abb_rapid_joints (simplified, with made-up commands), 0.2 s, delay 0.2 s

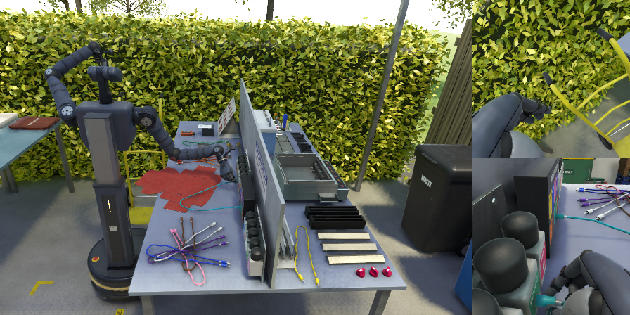R joints 16 21 101 89 -56 -70 97, -57 -760 72, -11 -58 -81, -98 18 0, 0, tips 8 41 121, 15 62 125, 7 45 63, -10 43 56, -22 42 51. L joints 129 33 -83 85 91 -99 52, 529 144 589, 0 0 -100, -100 0 0, 96, tips 15 12 123, 21 -106 124, 4 -106 125, -13 -107 122, -28 -104 102. Torso joints 761. Base. Camera -1731 -629 1081, 89 -7 -45, -6 -100 4
T_ROB_R: MoveAbsJ [15.9,21.1,100.9,89.3,-55.8,-70.3,97.3], v10, fine, tool0;
T_ROB_R: g_MoveTo 0.0;
T_ROB_R: Set_thumb [7.7,40.9,121.4];
T_ROB_R: Set_index [15.3,62.2,125.4];
T_ROB_R: Set_middle [6.6,44.9,63.0];
T_ROB_R: Set_ring [-9.9,42.6,56.1];
T_ROB_R: Set_little [-22.1,41.5,50.8];
T_ROB_L: MoveAbsJ [129.2,33.1,-82.8,85.3,91.2,-98.5,52.4], v10, fine, tool0;
T_ROB_L: g_MoveTo 96.0;
T_ROB_L: Set_thumb [15.1,12.0,123.1];
T_ROB_L: Set_index [21.1,-105.6,124.2];
T_ROB_L: Set_middle [4.0,-106.2,125.3];
T_ROB_L: Set_ring [-12.5,-106.9,121.5];
T_ROB_L: Set_little [-28.1,-104.4,102.2];
Set_torso [761.5];
Set_base [0.0,0.0,0.0];

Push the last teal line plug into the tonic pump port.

T_ROB_R: MoveAbsJ [13.1,19.1,102.8,93.1,-46.8,-67.7,87.8], v80, fine, tool0;
T_ROB_R: g_MoveTo 2.4;
T_ROB_R: Set_thumb [7.4,37.1,121.8];
T_ROB_R: Set_index [15.2,65.9,125.6];
T_ROB_R: Set_middle [6.5,44.3,63.2];
T_ROB_R: Set_ring [-10.0,42.6,56.5];
T_ROB_R: Set_little [-21.7,41.6,51.1];
T_ROB_L: MoveAbsJ [129.3,33.1,-82.8,85.4,91.3,-98.6,52.6], v10, fine, tool0;
